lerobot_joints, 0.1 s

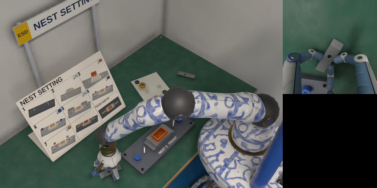R joints -60 61 -20 83 28 40 47, 422 397 -1, 0 1 -100, 95 -31 0, 25, tips 0 -26 132, 12 11 131, -15 11 130. Torso joints 583. Base. Camera -119 784 1214, 45 -48 -75, -73 -68 0
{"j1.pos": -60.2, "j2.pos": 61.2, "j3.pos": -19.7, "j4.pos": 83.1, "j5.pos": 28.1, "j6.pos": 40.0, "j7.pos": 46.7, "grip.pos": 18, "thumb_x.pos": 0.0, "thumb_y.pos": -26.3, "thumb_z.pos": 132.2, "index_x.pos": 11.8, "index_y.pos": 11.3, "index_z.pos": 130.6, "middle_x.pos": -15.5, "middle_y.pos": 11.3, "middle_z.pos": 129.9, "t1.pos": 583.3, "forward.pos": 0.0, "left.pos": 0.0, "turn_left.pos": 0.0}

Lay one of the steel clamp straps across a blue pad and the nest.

{"j1.pos": -60.5, "j2.pos": 61.2, "j3.pos": -20.1, "j4.pos": 83.1, "j5.pos": 28.4, "j6.pos": 40.1, "j7.pos": 46.5, "grip.pos": 7, "thumb_x.pos": 0.0, "thumb_y.pos": -17.9, "thumb_z.pos": 128.7, "index_x.pos": 8.6, "index_y.pos": 3.3, "index_z.pos": 127.6, "middle_x.pos": -13.6, "middle_y.pos": 5.6, "middle_z.pos": 128.7, "t1.pos": 583.0, "forward.pos": 0.1, "left.pos": -0.1, "turn_left.pos": 0.0}
